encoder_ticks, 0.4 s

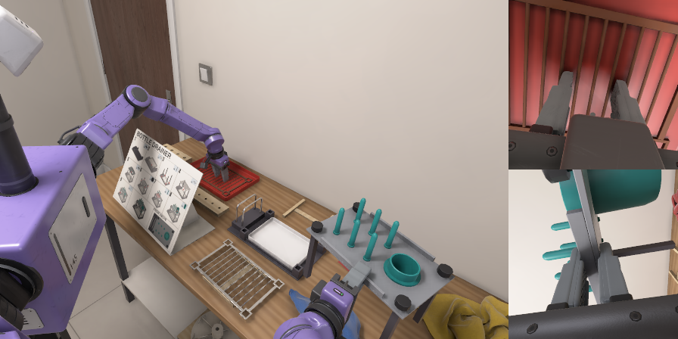R joints 107 50 58 87 85 -22 117, 717 -170 1172, 77 64 0, 0 0 -100, 16. L joints 130 69 8 77 96 49 -158, 471 624 879, 16 14 -98, 65 -76 0, 44. Torso joints 811. Base. Camera 426 -555 1691, 13 82 -55, 99 -13 4
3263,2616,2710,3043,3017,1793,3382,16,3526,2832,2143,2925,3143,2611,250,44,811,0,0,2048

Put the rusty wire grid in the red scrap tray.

3256,2621,2718,3044,3026,1781,3374,0,3683,2808,2062,2991,3108,2685,271,44,810,0,0,2048
